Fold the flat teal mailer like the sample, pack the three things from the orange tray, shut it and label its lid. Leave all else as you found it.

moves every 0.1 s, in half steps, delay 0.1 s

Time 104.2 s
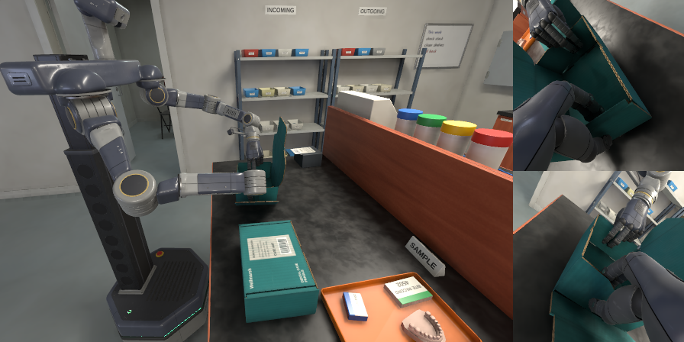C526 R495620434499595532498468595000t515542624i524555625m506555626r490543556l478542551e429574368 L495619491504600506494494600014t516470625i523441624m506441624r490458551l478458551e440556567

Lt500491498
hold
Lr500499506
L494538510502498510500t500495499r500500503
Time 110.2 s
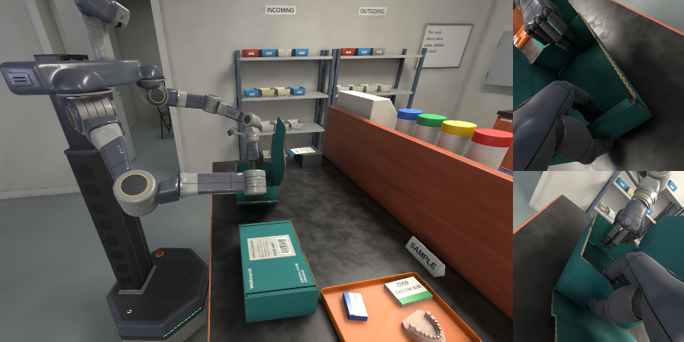C526 R495620434499595532498468595000t515542624i524556625m506555626r490543556l478542551e428574368 L495621491503599511494490599017t516472625i523440624m506440624r490457552l478459552e442554565

L496504498512498507500t499502500r500502510
L498494499513498505500i500497500l500500502
L497488497514500503500r500501507l501501503
L496484494514500502500t500499500r500500503
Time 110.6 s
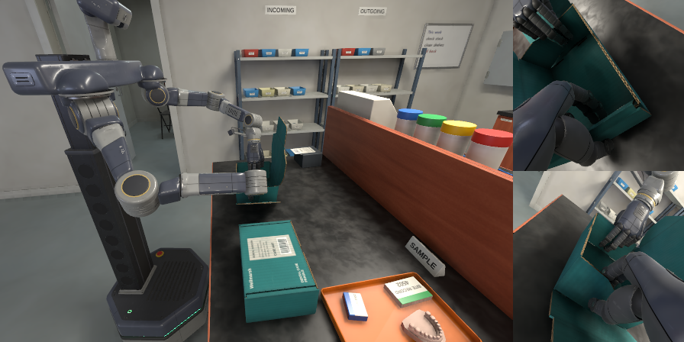C526 R495621435499595532497468595000t515542624i524556625m506555626r490543556l478542551e428574368 L495621491499598521493479597029t515476625i524432626m506431625r490460563l478460557e446549562

L497484492514500502500
L497484492514500502500m500501500
L500488496511500500500i500501500
L499494497506500500500t500498499
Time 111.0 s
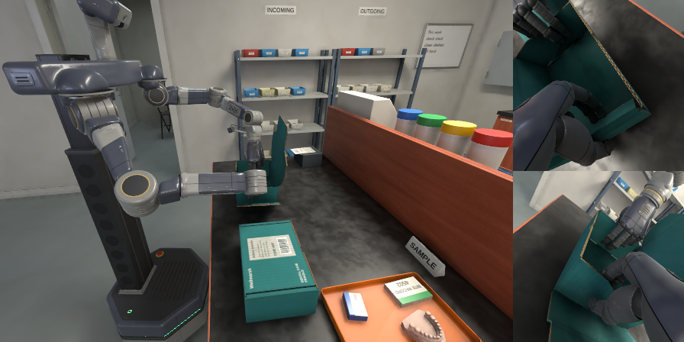C526 R495621435499595532497468595000t515542624i524555625m506555626r490543556l478542551e428574368 L495617490498595532494468595030t515476625i524431625m506431625r490460566l479461559e450544557

hold
Lt500498499i500501500m501501500
L497500501t500497500i500501500m501501500
Lt501488498i499506499m500506499r500500499l500499500
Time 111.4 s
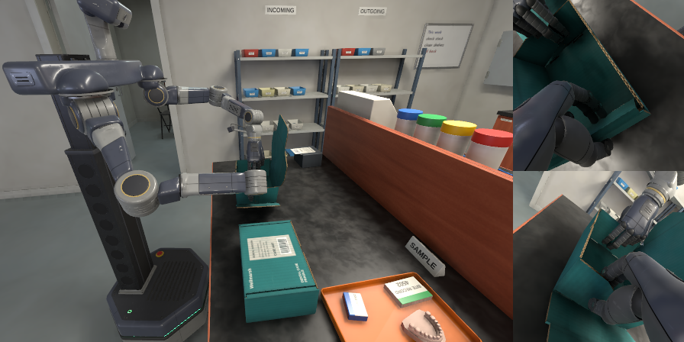C526 R495621435499595532497468595000t515542624i524555625m506555626r490543556l478542551e428574368 L495617490498594535494465594029t515476624i524431625m507431625r490460566l479461559e451543556

L497500503t502476493i498512497m499511496r500500497l500499498
L497500503t503468487i498516494m499516493l501500497
L498498504t503474489i499513495r500500497l501500497
L498498504t503474489i499512496m499512496r500500497
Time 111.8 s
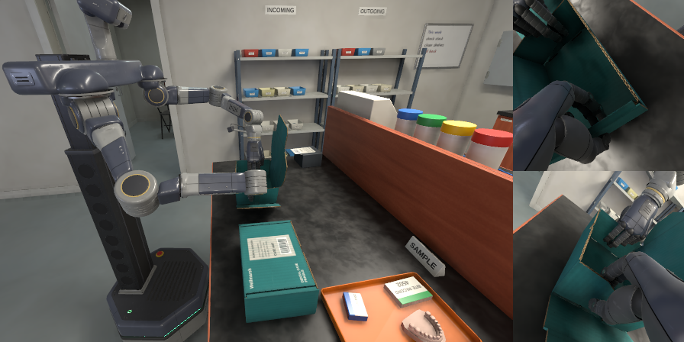C526 R495621435499595532497468595000t515542624i524554625m506555626r490543556l478542551e428574368 L494617490498594535494465594011t515466622i523440623m506439623r490459564l479461557e451543556

L498498504i499510498m499510497r500500497l500500498
L498498506t503473489m499510497r500500497l500500498
L498498506t503472488i499511497m500511496l500500498
L498498506t503471488i498512496m500512495r500500497l500499498
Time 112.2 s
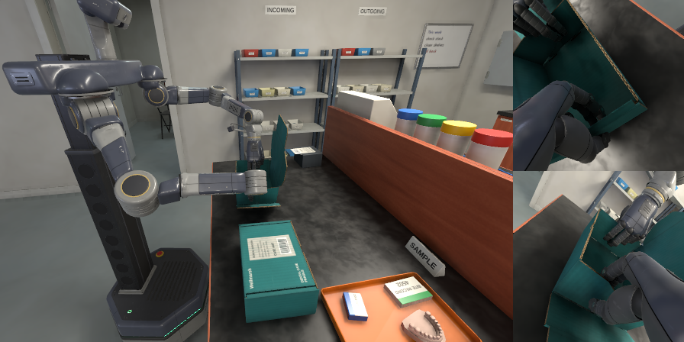C526 R495621435499595532497468595000t515542624i524555625m506555626r490543556l478542551e428574368 L494617491498594535494465594009t515465623i523442624m506441623r490458562l479461554e450543557

L498498506r500500497l500499498
Lt502472487i498510496m499509495r500500497l500499498
Lr500500497
Lm499509496r500499497l500499499
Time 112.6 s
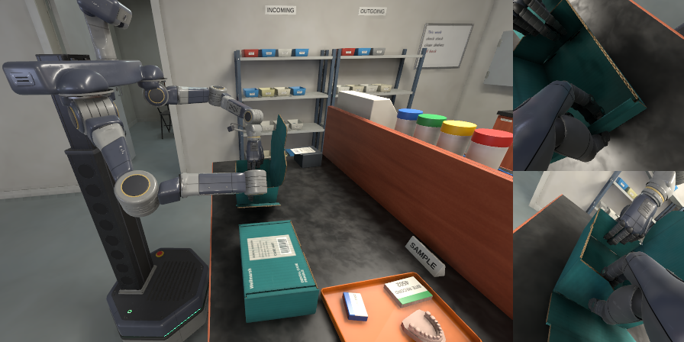C526 R495621435499595532498468595000t515542624i524555625m506555626r490543556l478542551e428574368 L494617492497594535495465593005t515464623i523444624m506444623r490456561l479460552e450543557

L499498502l500499499
hold
hold
hold
L498498504482498497500t501478491i499507497m500506497e485514522
